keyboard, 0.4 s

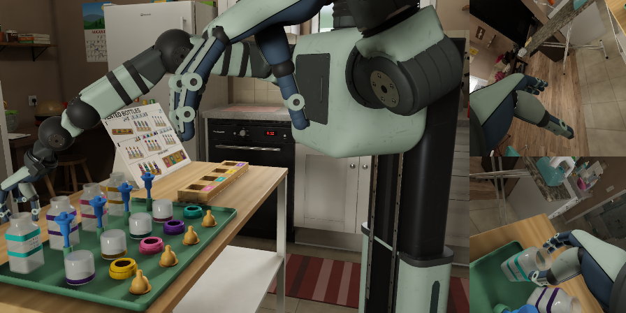R -460 316 829, 1 100 1, -99 1 11, 48, tips 13 8 105, 20 69 106, 5 69 105, -9 34 55. L 7 48 335, 0 100 0, 96 0 27, 81, tips 13 10 103, 18 -89 104, 3 -90 105, -11 -90 102. Base. Camera 442, 0 23 97, 100 1 0

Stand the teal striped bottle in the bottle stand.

R> d1 f2 x13 thumb 0 4 0 index 0 -6 0 middle 0 -6 0
